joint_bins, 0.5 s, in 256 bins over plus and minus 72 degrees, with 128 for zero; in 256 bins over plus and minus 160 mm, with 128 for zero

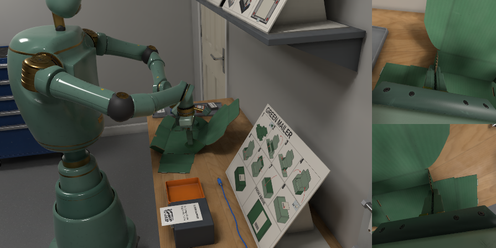R joints 78 21 -86 76 101 -98 -90, 542 -107 66, 7 -1 -100, -6 -100 1, 2. L joints 75 29 -101 101 45 -78 -69, 552 103 53, 68 -4 -73, -6 -100 0, 2. Torso joints 372. Base. Camera 641 -1318 735, -8 89 -44, 100 7 -5

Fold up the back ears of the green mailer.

128 128 128 128 128 128 128 1 129 130 129 133 131 125 131 66 128 128 128 128
